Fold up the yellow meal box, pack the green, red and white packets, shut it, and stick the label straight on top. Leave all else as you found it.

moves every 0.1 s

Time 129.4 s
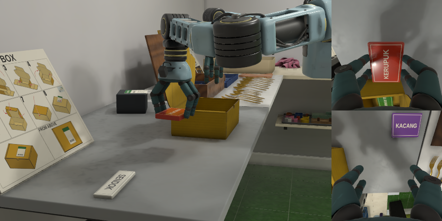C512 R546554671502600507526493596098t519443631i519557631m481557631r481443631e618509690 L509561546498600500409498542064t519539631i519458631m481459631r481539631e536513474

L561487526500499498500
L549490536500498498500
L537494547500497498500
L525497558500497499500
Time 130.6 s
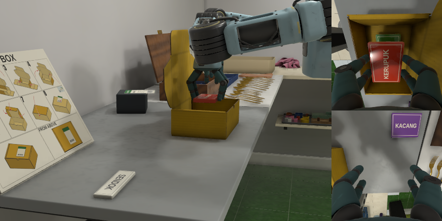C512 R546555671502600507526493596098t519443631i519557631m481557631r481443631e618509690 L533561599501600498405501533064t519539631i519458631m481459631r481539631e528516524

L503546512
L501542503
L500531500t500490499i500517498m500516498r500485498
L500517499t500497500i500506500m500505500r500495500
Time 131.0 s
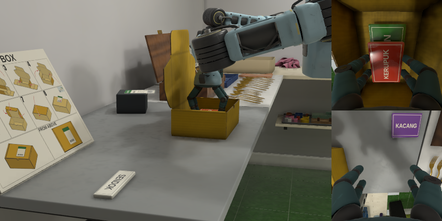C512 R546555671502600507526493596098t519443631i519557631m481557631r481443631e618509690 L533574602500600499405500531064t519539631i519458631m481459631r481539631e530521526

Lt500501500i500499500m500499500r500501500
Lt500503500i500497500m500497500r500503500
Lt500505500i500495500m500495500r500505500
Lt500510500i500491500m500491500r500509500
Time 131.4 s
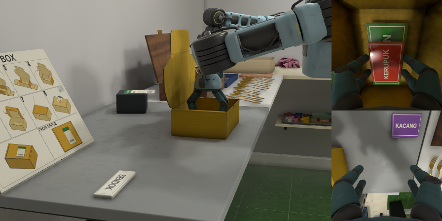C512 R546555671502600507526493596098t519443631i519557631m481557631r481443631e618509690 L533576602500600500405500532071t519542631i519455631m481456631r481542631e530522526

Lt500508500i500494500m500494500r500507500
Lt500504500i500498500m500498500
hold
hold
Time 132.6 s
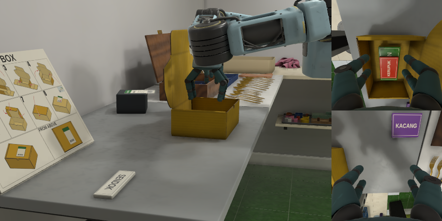C512 R546555671502600507526493596098t519443631i519557631m481557631r481443631e618509690 L531558586499600501405499531072t519544631i519456631m481456631r481544631e527515510

L491498429t500496500i500504500m500503500r500496500
L490498429499499500500t500495500i500504500m500504500r500495500
L489499429t500495500i500504500m500504500r500495500
L486500430t500497500i500504500m500504500
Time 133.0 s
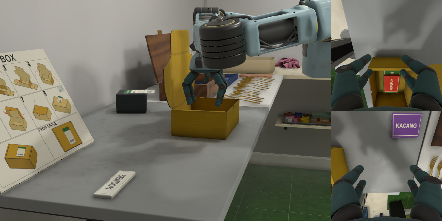C512 R546555671502600507526493596098t519443631i519557631m481557631r481443631e618509690 L527557561499600501405499531060t519538631i519461631m481461631r481538631e530514487

L479503433499499499500t500496500i500505500m500505500r500495500
L472506436498498499500t500499500i500502500m500502500r500499500
L467509438
L464510440499498500500t500501500
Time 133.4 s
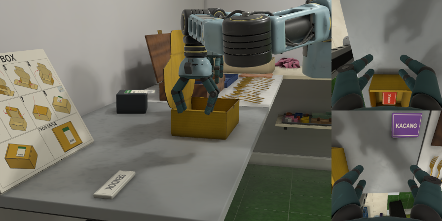C512 R546555671502600507526493596098t519443631i519557631m481557631r481443631e618509690 L518559540500600500404500529056t519536631i519463631m481463631r481536631e540512469

L462510441499498500500
L462510441
L461510441499498501500
L461511441499498501500
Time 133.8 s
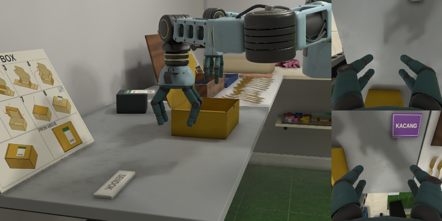C512 R546555671502600507526493596098t519443631i519557631m481557631r481443631e618509690 L507562523501600500404501528057t519536631i519463631m481463631r481536631e548510459

L461511442499498501500
L462511442499498501500
L462511442500498501500
L462510442500498501500
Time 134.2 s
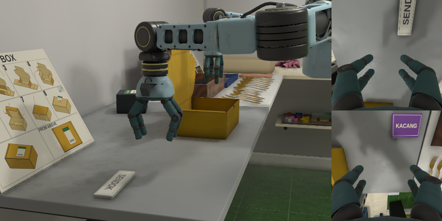C512 R546555670502600507526493596098t519443631i519557631m481557631r481443631e618509690 L494566504501600500403501526057t519536631i519463631m481463631r481536631e553509455

L461510442500497501500
L461510442
L461511442499498501500e491501508
L464511445499498501500
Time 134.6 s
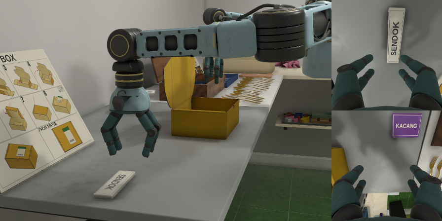C512 R546554670502600507526493596098t519443631i519557631m481557631r481443631e618509690 L480570483501600501403501523057t519536631i519463631m481463631r481536631e552509456

L474507461
hold
hold
L500499499
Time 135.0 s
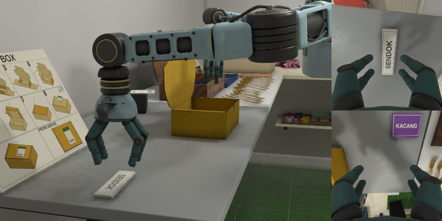C512 R546554670502600507526493596098t519443631i519557631m481557631r481443631e618509690 L475572475501600501402501522057t519536631i519463631m481463631r481536631e549509458

L501499500499500501500
hold
L500510501
L498527501500502501500
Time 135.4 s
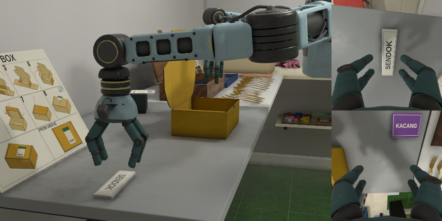C512 R546554670502600507526493596098t519443631i519557631m481557631r481443631e618509690 L474573475500600500402500522057t519536631i519463631m481463631r481536631e549510458

L497536501500503500500
L498533501500503500500
L500522500
hold
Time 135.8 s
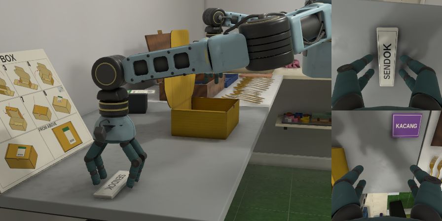C512 R546555670502600507526493596098t519443631i519557631m481557631r481443631e618509690 L474583475501600500403501525057t519536631i519463631m481463631r481536631e547513460

hold
hold
L501500500t500488500i500512500m500512500r500488500
hold
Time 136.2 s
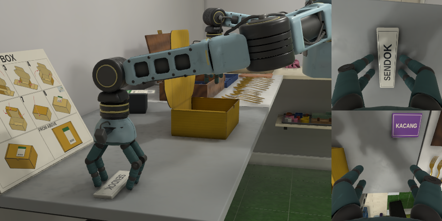C512 R546554670502600507526493596098t519443631i519557631m481557631r481443631e618509690 L474584475500600500403500525046t519531631i519468632m481468632r481532632e547513460

Lt500488500i500512500m500512500r500488500
Lt500498499i500503499m500503499r500497499
Lt500495498i500510497m500509497r500492497
Lt500490497i500517495m500516495r500484495
Lt500487496i500521493m500520493r500480493
Li500520494m500519494r500480494
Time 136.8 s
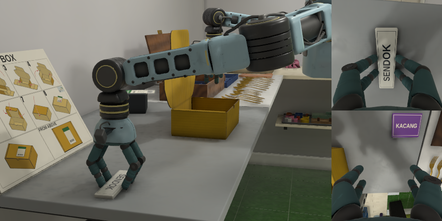C512 R546554670502600507526493596098t519443631i519557631m481557631r481443631e618509690 L474584475500600500403500525034t519525630i519474631m481475631r481525631e547513460

L501496500r500481494
L501490500
L501479500t500488497
L501464500
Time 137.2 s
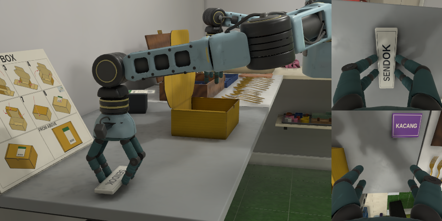C512 R546555670502600507526493596098t519443631i519557631m481557631r481443631e618509690 L474582475500600500403500525034t519525630i519474631m481474631r481525631e548513460

L501462501
L501473500
L501486500
L501495500
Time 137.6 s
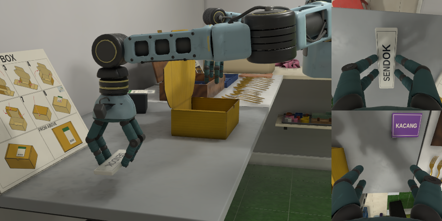C512 R546554670502600507526493596098t519443631i519557631m481557631r481443631e618509690 L474572475500600500403500525034t519525630i519474631m481475631r481525631e548510459

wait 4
L501499501
hold
hold
B496499500
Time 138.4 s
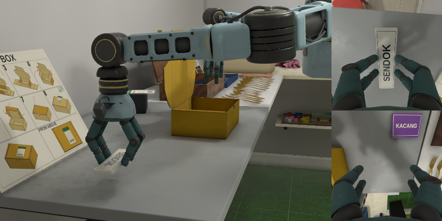C512 R546555670502600507526493596098t519443631i519557631m481557631r481443631e618509690 L474572475500600500403500525034t519525630i519474631m481475631r481525631e548510459

B485496499
L503498500 B471493497
B458489496
B449487495
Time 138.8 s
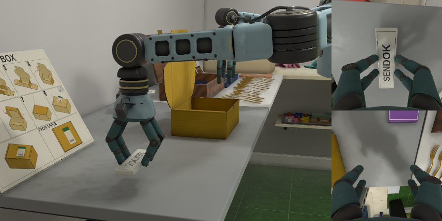C512 R561554670502600507527493596098t519443631i519557631m481557631r481443631e631509689 L487572476500600500403500526034t519525630i519474631m481475631r481525631e560510458

B446487495
B450488495
L498502501 B459489496
B472493498
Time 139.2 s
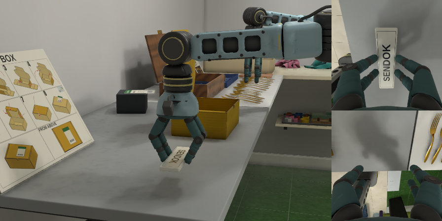C512 R584554670501600507528493596098t519443631i519557631m481557631r481443631e653509688 L507571477500600500404500527034t519525630i519474631m481475631r481525631e579510459

B487497499
hold
hold
hold
